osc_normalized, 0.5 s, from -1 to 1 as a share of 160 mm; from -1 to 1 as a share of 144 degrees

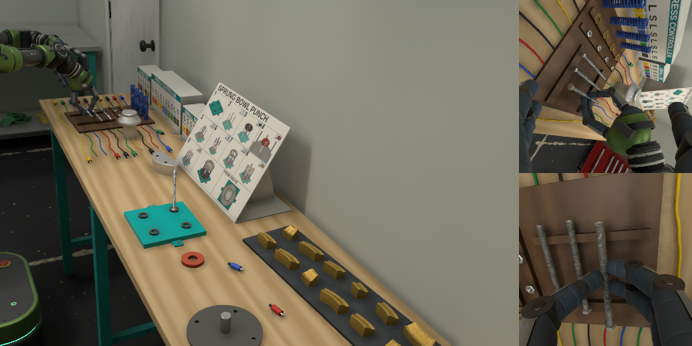R 500 61 51, 14 0 -99, -99 -4 -14, 2, tips 0 -10 144, 12 9 146, -12 9 146. L 493 196 166, 49 -62 -61, 43 -43 79, 126, tips 0 75 145, 12 -74 147, -12 -74 147. Base. Camera 63 -1888 783, 48 76 -44, 87 -49 9

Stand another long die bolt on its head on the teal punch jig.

[-0.194, -0.003, 0.350, 0.000, 0.000, 0.000, 1.00, 0.000, 0.000, 0.000, 0.000, 0.000, 0.000, 0.000, 0.000, 0.000, 0.000, 0.000, 0.000, 0.000, 0.000, 0.000, -1.00, 0.000, 0.000, 0.000, 0.000, 0.000, 0.000, 0.000, 0.000, 0.000, 0.000, 0.000, 0.000]
